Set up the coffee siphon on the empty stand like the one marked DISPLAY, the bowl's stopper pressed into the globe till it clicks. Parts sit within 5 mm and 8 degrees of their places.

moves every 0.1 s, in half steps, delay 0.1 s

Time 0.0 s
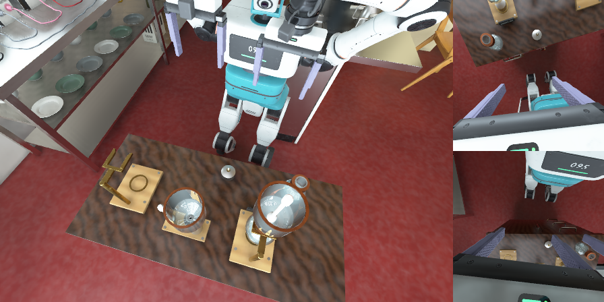C560 R480594385500600500592500461128e444546449 L538601362500600500408500539128e610551376

hold
B504500506
B513500520
B522501533
B525501537
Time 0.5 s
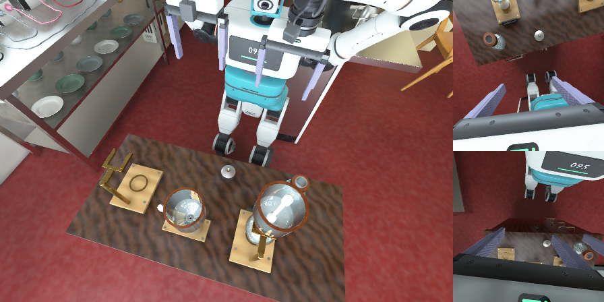C560 R482594378500600499594500466128e443546439 L541601358500600500406500534128e613551375

B519500528
hold
hold
hold
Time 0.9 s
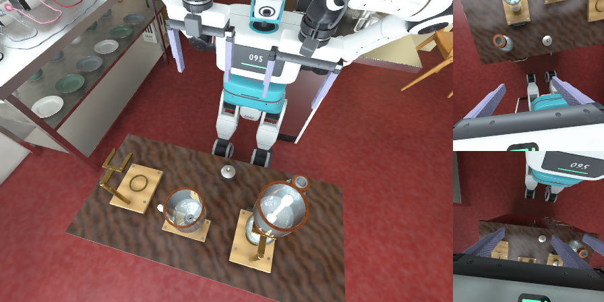C560 R484594370500600500596500471128e442546429 L544601353500600500404500529128e615551374

hold
hold
hold
hold
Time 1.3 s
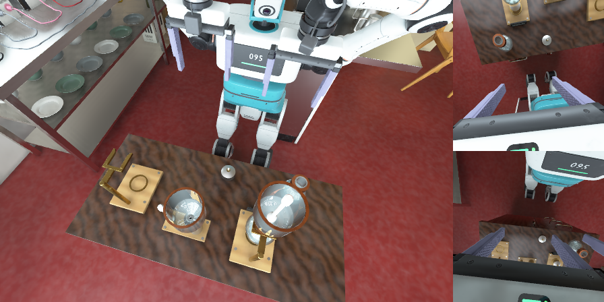C560 R484594370500600500596500471128e442546429 L544601353500600500404500529128e615551374

hold
R501506496500504494460
R504514492499510485460
R503526486499518473460
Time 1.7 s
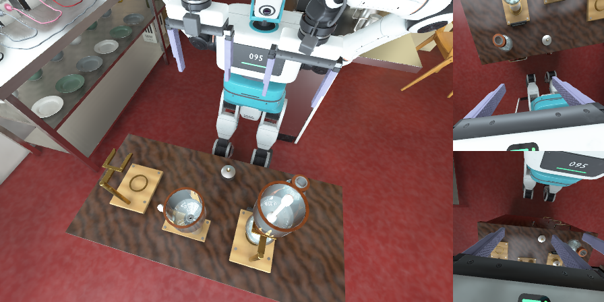C560 R485595369505600499594495467128e440547429 L544601353500600500404500529128e615551374

R505534479497526463500
R508540476499530456500e423556504
R508542476500532453476
R508544474503532454500
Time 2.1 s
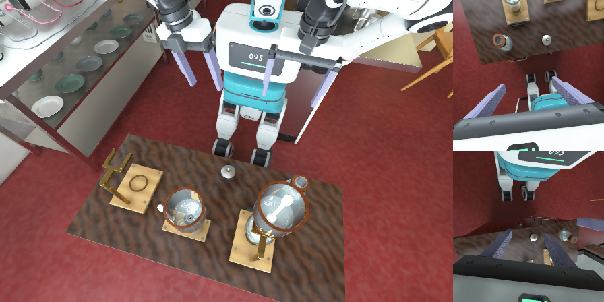C560 R486604364536593494578466448085e424558431 L544601353500600500404500529128e615551374

R508544474505532454500
R507546472507532453500
R505548473507532455500e452560521
R507550472510532456500
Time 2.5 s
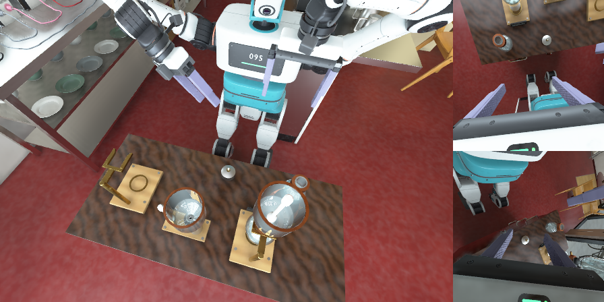C560 R488614358564576486547447430085e412572435 L544601353500600500404500529128e615551374

R507550472512534457500
R504554471517534458500
R504556471519534459500
R504560469521536463500
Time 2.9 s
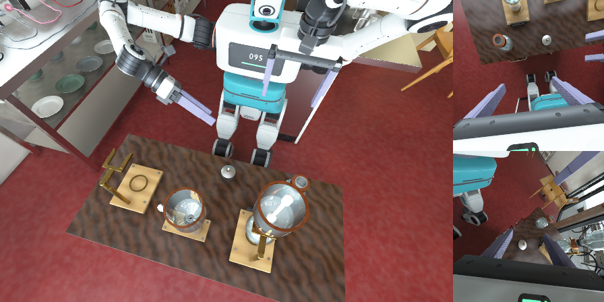C560 R489626352580554475509447415085e404586437 L544601353500600500404500529128e615551374

R502562470521536465500e485546505
R502566470524538466500e489542500
R503572467525540470500e492540494
R503576467527542475500
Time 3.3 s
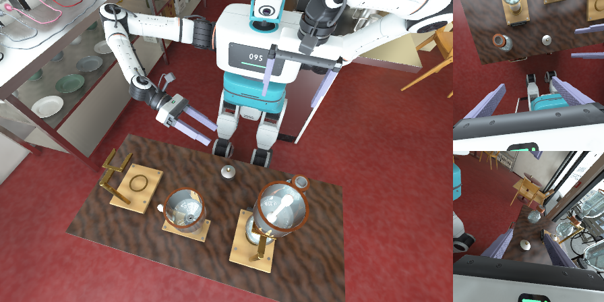C560 R490641344583539459471467410085e402596437 L544601353500600500404500529128e615551374

R505578466529542479500
R508578469529544485500
R513574472529546492500
R521554482526546497500
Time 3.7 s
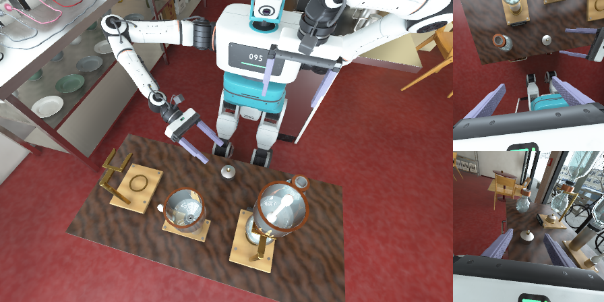C560 R492659338570540441439492421085e402601431 L544601353500600500404500529128e614551374

R523532494522544501500e521470452
R517510500514532503500e521466463
R510498503510520505500e517468475
R505494502505510502500e514478485
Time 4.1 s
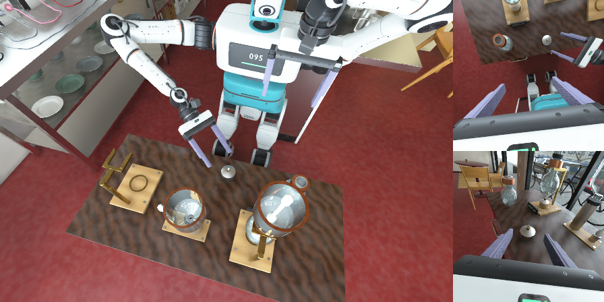C560 R496662337554549431421500438085e406594423 L544601353500600500404500529128e614551374

R503496501503504501500
hold
hold
hold
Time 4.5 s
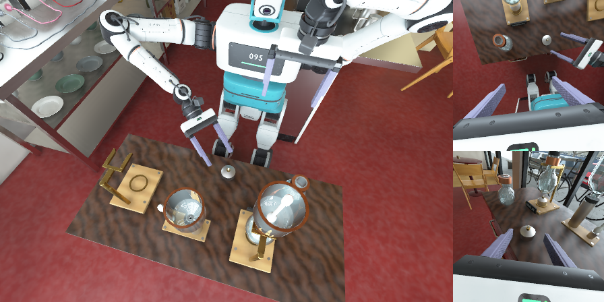C560 R496662338552550431420500440085e407592422 L544601353500600500404500529128e615551374

R506506494
R510512488
R517522477
R523530468498500501500
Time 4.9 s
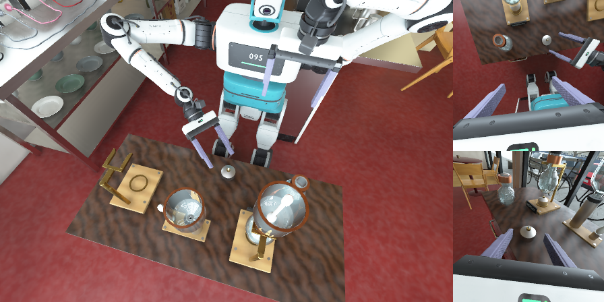C560 R499665335552550431420500440085e409595418 L544601353500600500404500529128e615551374

R526534465
R526532465
R520526474
R515520482
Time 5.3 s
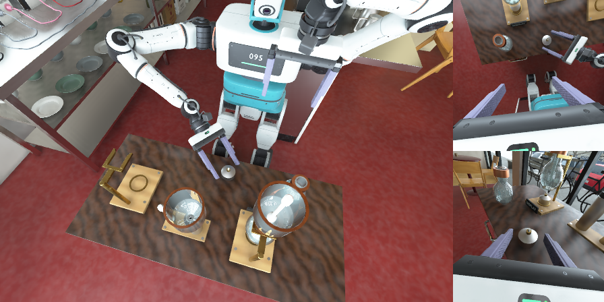C560 R504672327552550431420499440085e413601408 L544601353500600500404500529128e615551374

R509512488
R504504492
hold
R502502499
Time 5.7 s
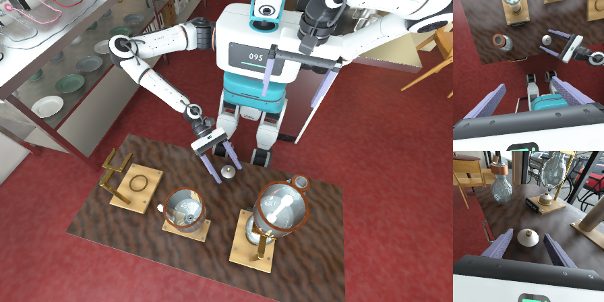C560 R505673326552550431420499440085e414603406 L544601353500600500404500529128e615551374

hold
R500500500
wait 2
R500500500500500500460
R500500500500500500460
R500500500500500500460
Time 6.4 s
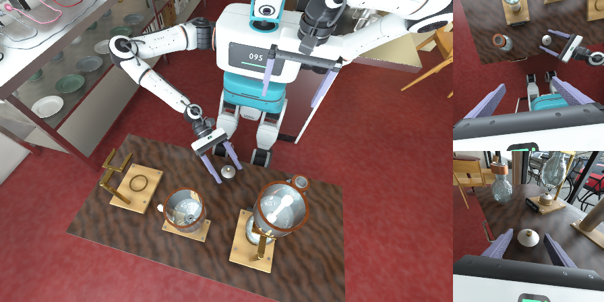C560 R505673326552550431420499440085e414603406 L544601353500600500404500529128e615551374

R500500500500500500460
R500500500500500500460
R500500500500500500490
R500498500500500500490
R500492500500500500490
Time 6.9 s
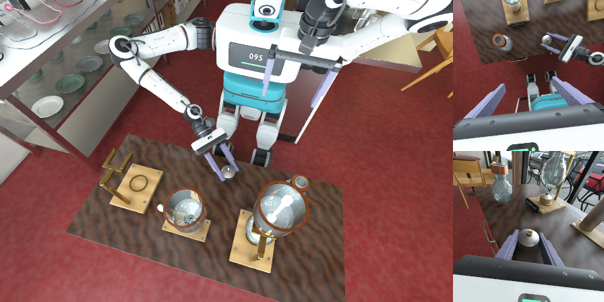C560 R505673326552550431420499440053e414603406 L544601353500600500404500529128e615551374

R498484501
R486474503500504500500
R469466503499510498500
R441476500502522499500
